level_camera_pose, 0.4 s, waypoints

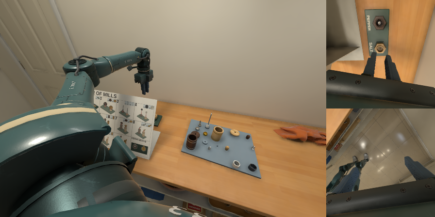R 636 188 -239, 0 100 0, 68 0 -73, 110. L -106 348 634, -2 100 1, 51 0 86, 22. Base. Head 47 37. Camera 1442, 0 60 80, 100 0 0
R659547190500600500568500427110 L473587408498600501551500586022 B500500500 E500500

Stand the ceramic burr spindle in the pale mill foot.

L503590400496600505584500555022
